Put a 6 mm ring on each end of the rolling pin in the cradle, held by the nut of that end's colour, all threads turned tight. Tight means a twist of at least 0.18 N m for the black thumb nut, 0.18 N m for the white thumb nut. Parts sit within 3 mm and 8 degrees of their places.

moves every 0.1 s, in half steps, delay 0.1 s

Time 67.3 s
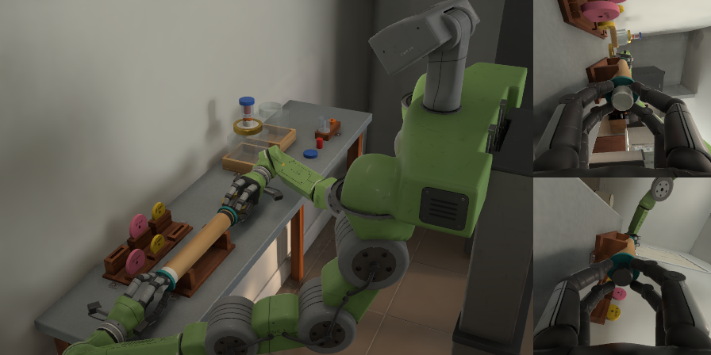C529 R472717596457511410536411472023t518481647i518519647m482519646r482481646e548705593 L435717521543500590491400504023t518519647i518480647m482480646r482519647e482694462

R502498499522494548500 L502498499476500453500
hold
L502498499500500500500
hold
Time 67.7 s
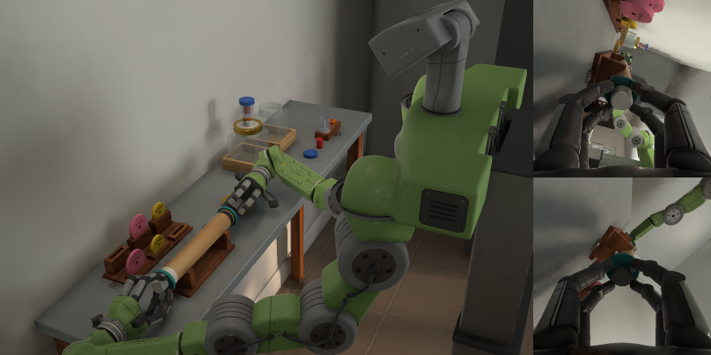C529 R472717596457510410555424465023t518481647i518519647m482519646r482481646e548706593 L435717521543500590471406515023t518519647i518480647m482480646r482519647e482693462

hold
Rt500502500i500499500m500499500r500501500 Lt500498500i500502500m500501500r500498500
Rt500505500i500495500m500496500r500505500 Lt500495500i500506500m500505500r500495500
Rt500505500 Lt500495500
Rt500505500i500495500m500496500r500505500 Lt500495500i500506500m500505500r500495500
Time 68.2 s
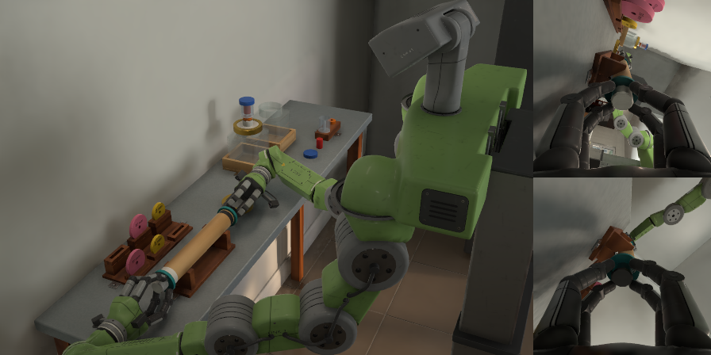C529 R472717596457511410554424465017t518484647i518517647m482517646r482483647e548706593 L435717521543500590471405514016t518516647i518484647m482483647r482516647e482693462

Rt500504500i500495500m500496500r500504500 Lt500496500m500505500r500496500
Rm500496500 Lt500497499i500504498m500503499r500496499
Rt500503498i500496498m500497498r500504498 Lt500495497i500509496m500508496r500492496
Rt500506497i500491496m500492497r500509496 Lt500494497i500510496m500509496r500491496
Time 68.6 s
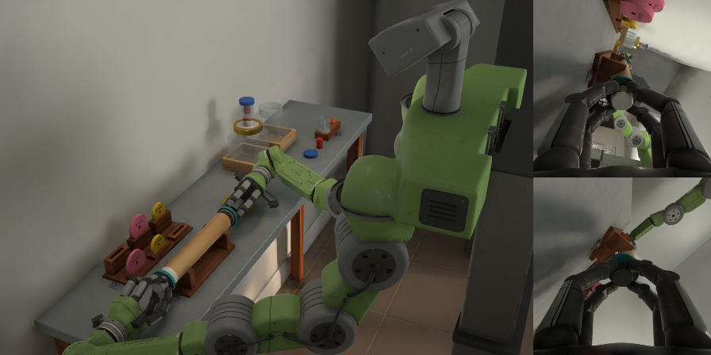C529 R472717596457511410554424465010t518487647i518513647m482514646r482487647e548706593 L435717521543500590471405514009t518513646i518488646m482487646r482512646e482693462

R501498498499500498500t500507497i500490496m500492497r500510496 L503498497501500504500t500494497i500509496m500509496r500491496
R502498499483504465500t500507497i500490496m500491497r500510496 L503498497517500537500i500509496
R504498499462510422500m500492497r500508497 L501498498538500578500t500493497i500511495m500510496r500489495
R504498499453512399500t500507497m500491496 L501498498549500600500t500492497i500512495m500511496r500488495
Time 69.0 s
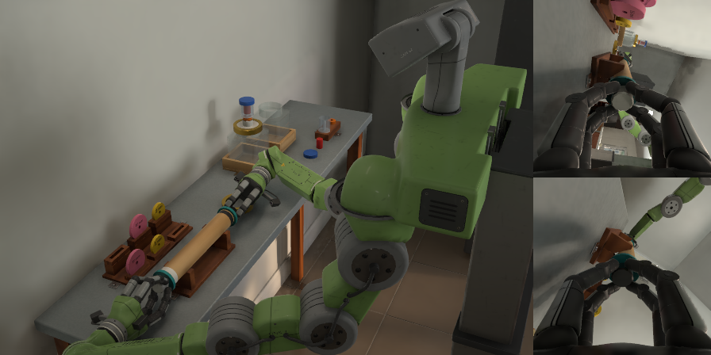C529 R472717596457510410538412472007t518489646i518512646m482512646r482490645e548706593 L436717521543500590490401505006t519512645i518490646m482489645r482512646e483695462

R502498499450512394500t500508497i500489495m500490496r500510496 L503498497551500608500t500491496i500513494m500512495r500487494
R502498499450512394500t500508496i500487494m500488494r500513494 L503498495551500610500r500487494
R502498499450514394500t500509496m500487494 L501498496551500610500
R502498501450514394500i500486494m500487494r500514493 L501498498551500608500t499493497
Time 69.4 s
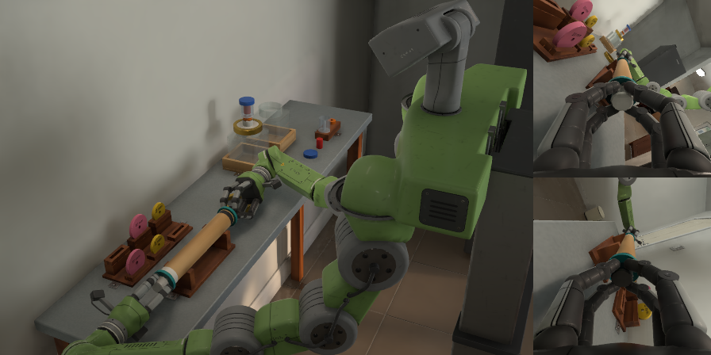C529 R472717596457510410451414513004t519490645i518510645m482511645r482489646e548703593 L436717521543501590570437467004t519509645i518490645m482490645r482511645e484701462

R502498501450512394500 L501498496551500608500
R502500501452512393500 L501500496551502608500
R502500501452514393500 L501498498551502608500
R504500501452514393500 L503498495553500607500
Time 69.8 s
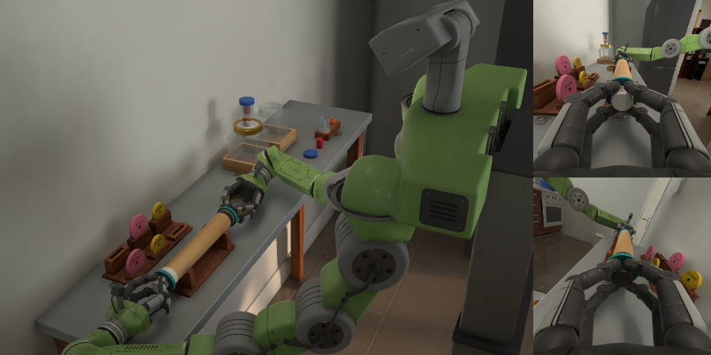C529 R471717596457510410410485541002t519491645i518510645m482511645r482489646e547698594 L436717521543500590588521457004t519509645i518490645m482490645r482511645e485704462

R504500501452512393500 L501500496553500607500
R502500501452512393500e495472506 L501498498551500610500
R502500501452512393500e497480505 L503498495549500609500e498506501
R504498501451512391500e499488502 L501498496551500608500e498496499
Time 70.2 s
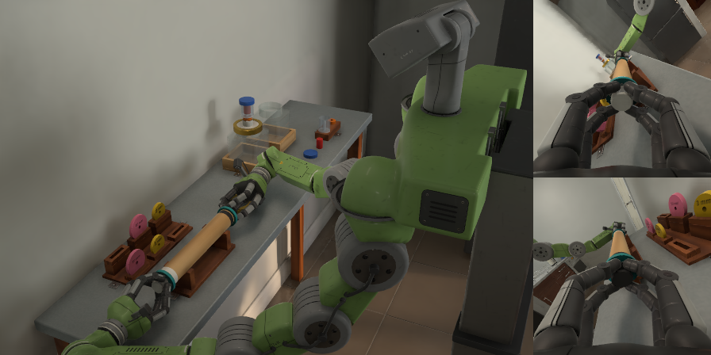C529 R471717596457510410429558540002t519492644i518509645m482511645r482489645e547693594 L436717521543500590549584477003t519509645i518490645m482490645r482510645e485707462

R504498501452512393500e499494502 L501498498551500608500e498494499
R502498501452512393500t499507498m500486494r500514494 L501498496551500608500
R502498501453512397500 L501498496548500607500
R502500501469508430500 L501498498534500573500
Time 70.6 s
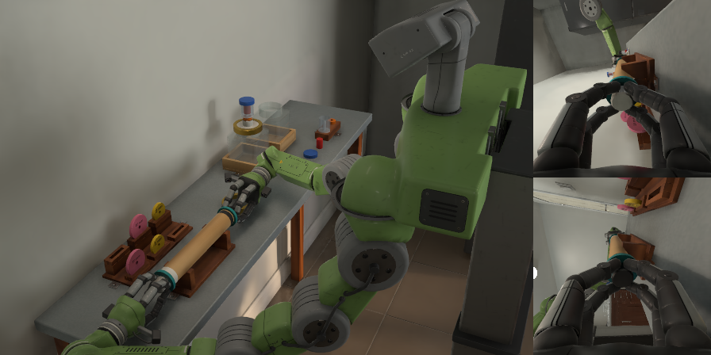C529 R471717596457510410500599511002t519492645i518510645m482511645r482490645e547691595 L436717521543500590472595514003t519509645i518490645m482490645r482510645e485707462

R502500501490504472500i500487494m500488494r500512495e495486506 L501498496513500530500e498508499
Rt499506497i500489495m500490495r500510496
Rt499505498i500490496m500491496r500509497
R502498499500500500500t499504498i500491496m500492497r500508498 L502498499
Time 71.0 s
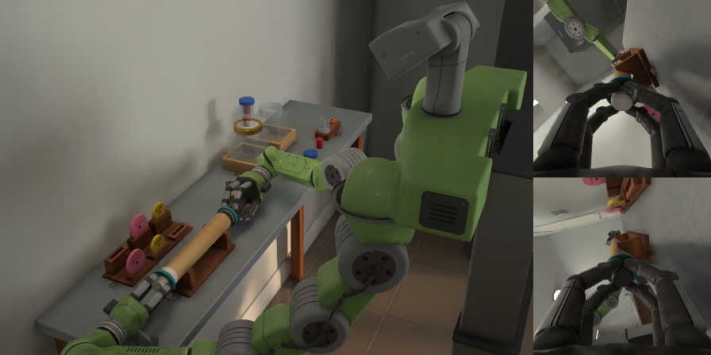C529 R471717596457510410522598501003t519492645i518511646m482511646r482490645e546687595 L436717521543501590452585523003t519509645i518490645m482490645r482511645e485709462

hold
Rr500508497
Rt499505498i500489495m500490496r500509497
hold
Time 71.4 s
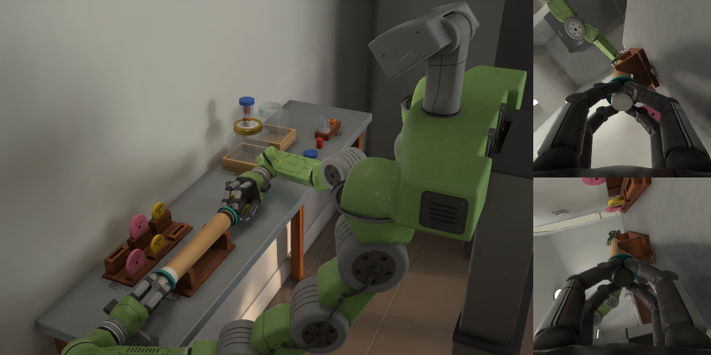C529 R471717596457510410522598500003t519492645i518511646m482512646r482490645e546686596 L436717521543501590452585523003t519509645i518490645m482490645r482510645e486709462

Rt500502499i500495498m500495498r500504499 Lt500495498i500510495m500509496r500490496
Rt500499500i500501500m500501500r500500501 Lt500501500i500502499m500501499r500498499
Rr500499500 Lt499508501i500494501m500494501r500506501
Rt500498500i500502500m500501500r500498500 Lt499509502i500491502m500491502r500508502
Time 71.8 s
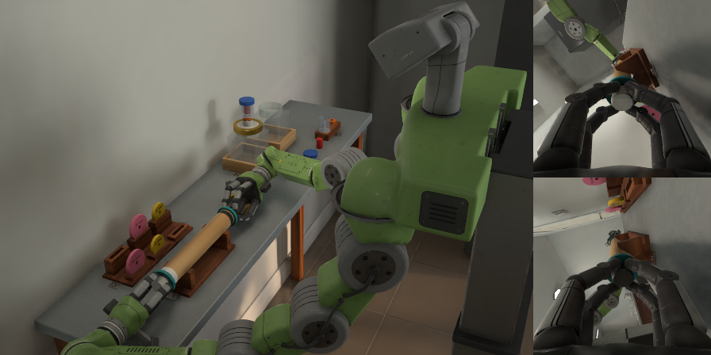C529 R471717596457510410522598500006t519491645i518512646m482513646r482490646e546686596 L436717521543500590452585523007t519512645i518489645m482488645r482512645e486709462

Rt500497500i500502500m500502500r500498500 Lt499509501i500491501m500491502r500508501
Rt500496500i500503500m500503500r500496500 Lt500505501
Rt499492501i500506500m500506500r500492501 Lt500501500i500498500m500498500r500502500
Ri500507500r500491501
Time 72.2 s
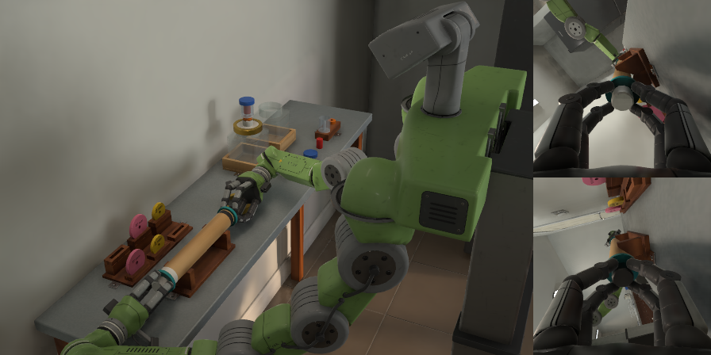C529 R471717596457510410522598500014t519486646i518515646m482517646r482486645e546686596 L436717521543500590452585523024t518520647i518480646m482480647r482520647e485709462

Ri500505500m500502500r500492501 Lt500499500m500501500r500499500
Ri500502500r500498500 Li500501500
R502498499514498525500i500499500r500501500e503520497 L501500498488500474500
R504500499532492566500i500499500 L503500495470500434500
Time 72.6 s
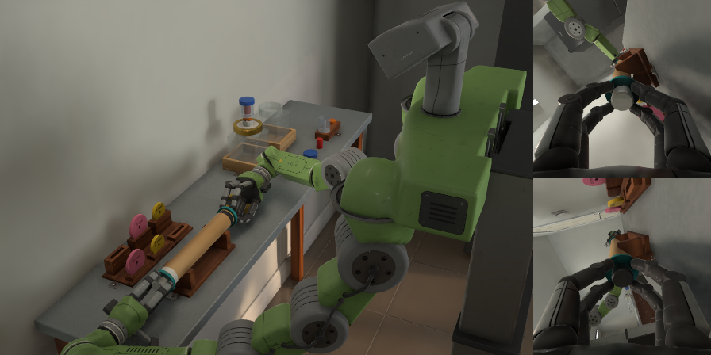C529 R471717596457510410519598502023t519481646i518520646m482519646r482480646e546686596 L436717521543500590454586522023t518519647i518481647m482481647r482519646e486709462

R504500499543490587500 L503498497459500410500
R502498499545490595500 L501496498455500403500
R502498499545488595500 L502498499454500401500
R502498499545488595500 L502500499454500401500
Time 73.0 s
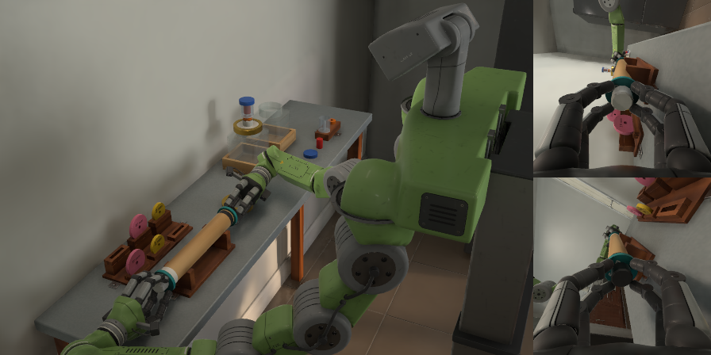C529 R471717596457511411448578535022t519481646i518519646m482519646r482481646e547695594 L436717521543500590528595487022t518519647i518481646m482481647r482519646e485708462

R502498499545488595500 L502500499454500401500
R503498497545488595500 L502498499455500403500
R501498498545488595500 L502498499455500403500
R502498499545488595500 L504498499454500401500
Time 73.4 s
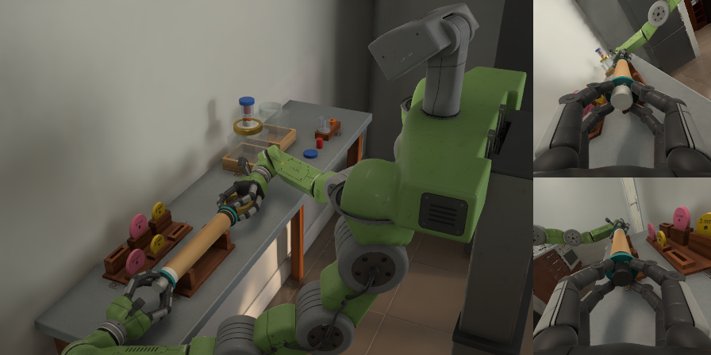C529 R471717596457511410411510544022t519481646i518519646m482519646r482481646e548700593 L436717521543500590582542461022t518519647i518481646m482481647r482519646e485705462

R502498499545488595500 L503498497455500403500
R504500499545488595500 L501498498455500403500
R502498499545488595500 L502498499455500403500
R502498499545490595500 L502498499454500401500
